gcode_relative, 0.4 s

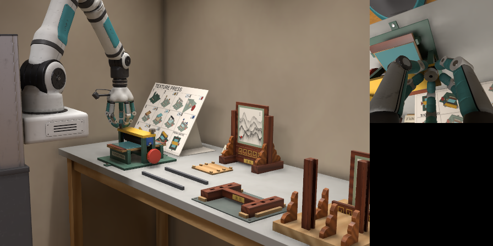R 454 252 140, 0 0 -100, 92 39 0, 32, tips 0 -24 146, 23 -8 146, 14 19 146, -14 19 146, -22 -7 146. Base. Camera -465 -1582 494, 55 82 -17, 83 -56 0

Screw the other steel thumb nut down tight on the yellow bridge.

G91 G1 X0.0 Y-0.5 Z-0.1 A-0.1 B0.0 C44.7 S31.4
